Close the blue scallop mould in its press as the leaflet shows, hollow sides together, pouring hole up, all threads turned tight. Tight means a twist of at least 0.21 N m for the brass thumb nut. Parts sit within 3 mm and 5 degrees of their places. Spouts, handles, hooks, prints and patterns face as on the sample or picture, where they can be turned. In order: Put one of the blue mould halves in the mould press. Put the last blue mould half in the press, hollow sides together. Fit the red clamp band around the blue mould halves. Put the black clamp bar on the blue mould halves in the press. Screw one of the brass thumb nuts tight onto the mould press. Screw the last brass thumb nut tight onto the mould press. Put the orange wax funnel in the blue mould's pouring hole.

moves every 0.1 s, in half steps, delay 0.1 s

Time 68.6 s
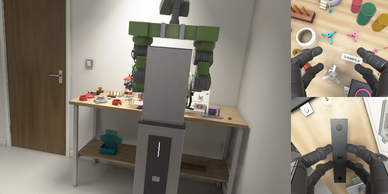C512 R600618719500600500558500581022t518481646i518520646m482519646r482481646e597560642 L486598760494584554600503507064t518540647i518460646m482460646r482540647e496572654

R539438492500492500500
R559456485498488499500
R576470480498484499500
R593484477500480500500
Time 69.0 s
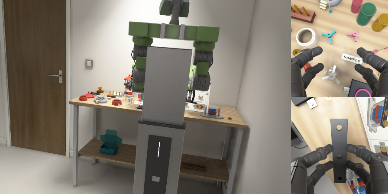C512 R607606718500600501554500584022t518481646i518520646m482519646r482481646e598557642 L486598760494584554600503507064t518540647i518460646m482460646r482540647e496572654

R603494477500478500500
R609498475500476500500
R609500475498476499500
R607500475501476498500
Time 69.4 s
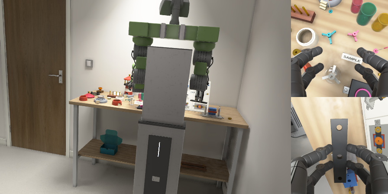C512 R627604714499600500541500591022t518481646i518520646m482519646r482481646e604557642 L486598760494584554600503506064t518540647i518460646m482460646r482540647e496572654

R598500477501478498500
R583498480500482497500
R565498484500486497500
R544498488500490497500
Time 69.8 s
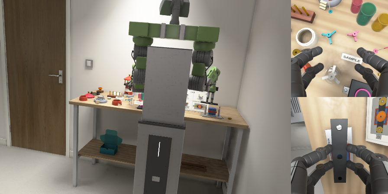C512 R649604709499600500525500597022t518481646i518520646m482519646r482481646e612558644 L487598760494584554600503506064t518540647i518460646m482460646r482540647e496572654

R526498492500494500500
R511498496
Re503514502
hold
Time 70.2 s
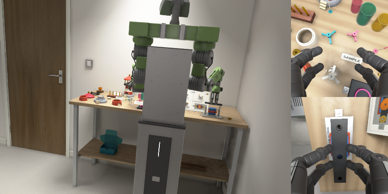C512 R654604708499600500521500598022t518481646i518520646m482519646r482481646e614558645 L487598760494584554600503507064t518540647i518460646m482460646r482540647e496572654

hold
R498502499501498498500
R500506497
R500510497500496500500
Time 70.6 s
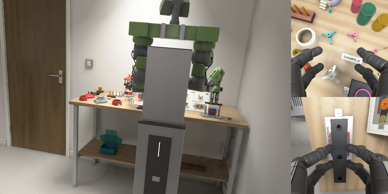C512 R654605708500600500521500598022t518481646i518520646m482519646r482481646e613559645 L487598760494584554600503507064t518540647i518460646m482460646r482540647e496572654

R500512497
R501514498502498501500
R500512500
R500508497
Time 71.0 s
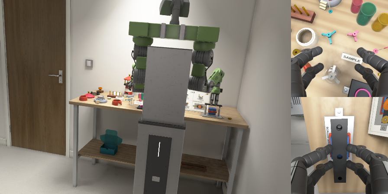C512 R654607708499600501519500598022t518481646i518520646m482519646r482481646e613561644 L487598760494584554600503507064t518540647i518460646m482460646r482540647e496572654

R498506496
hold
hold
hold
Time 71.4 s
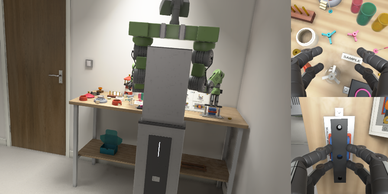C512 R654609708499600501519499598022t518481646i518520646m482519646r482481646e613561644 L487598760494584554600503507064t518540647i518460646m482460646r482540647e496572654

R500502500
R500506500
R498512499
R500516497
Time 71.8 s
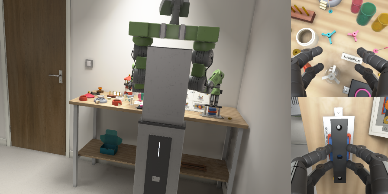C512 R654610708499600501519499598022t518481646i518520646m482519646r482481646e613562644 L487598760494584554600503507064t518540647i518460646m482460646r482540647e496572654

R500516497t500514495i500478491m500479492
R501510498
hold
hold
